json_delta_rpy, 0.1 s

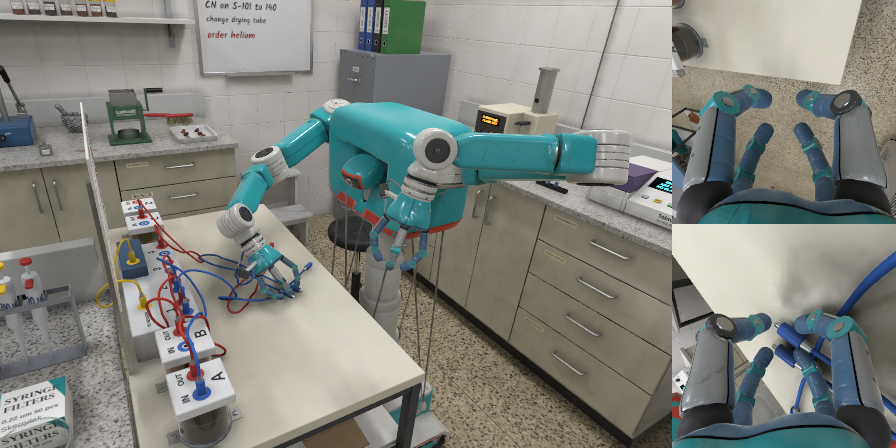R 408 147 21, -42 49 -76, -20 -87 -45, 33, tips 0 -24 123, 22 0 123, 0 22 123, -24 0 123. L 324 440 244, 31 1 -95, -67 -70 -22, 34, tips 0 24 123, 23 0 123, 0 -24 123, -23 0 123. Base. Camera 760 979 649, -45 -78 -44, -87 49 4

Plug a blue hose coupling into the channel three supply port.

{"right": {"grip": 0.20}}
